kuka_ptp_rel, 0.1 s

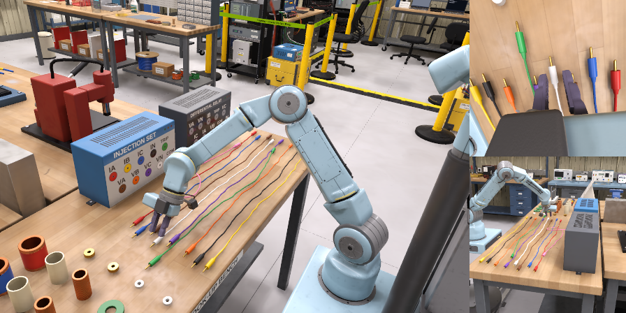R joints 13 39 45 102 -9 40 -78, 545 248 921, 2 49 -87, 100 -3 1, 22. Torso joints 446. Camera 37 811 1596, 40 -77 -50, -87 -49 6

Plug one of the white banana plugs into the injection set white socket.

PTP_REL {A1 0.22, A2 0.33, A3 0.18, A4 0.25, A5 0.21, A6 -0.51, A7 -0.09}
